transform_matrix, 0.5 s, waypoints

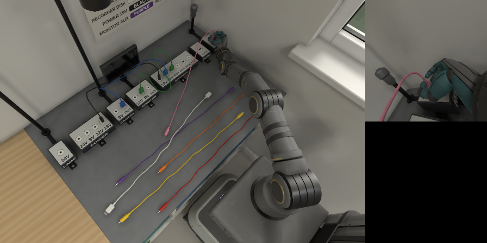R 702 -387 868, 99 1 -14, 1 -100 -2, 5, tips 15 27 90, 15 53 91, 5 37 61. Base. Camera 213 326 1655, 29 -34 -90, -69 -72 5
matrix: 0.137 0.007 0.991 0.702 -0.021 -1.000 0.010 -0.387 0.990 -0.022 -0.137 0.868; gripper: 0.005; thumb: 0.015 0.027 0.090; index: 0.015 0.053 0.091; middle: 0.005 0.037 0.061
base: 0.000 0.000 0.000

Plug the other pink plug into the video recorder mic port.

matrix: 0.136 0.007 0.991 0.667 -0.020 -1.000 0.010 -0.388 0.990 -0.021 -0.136 0.892; gripper: 0.012; thumb: 0.014 0.022 0.091; index: 0.014 0.057 0.091; middle: 0.005 0.037 0.062
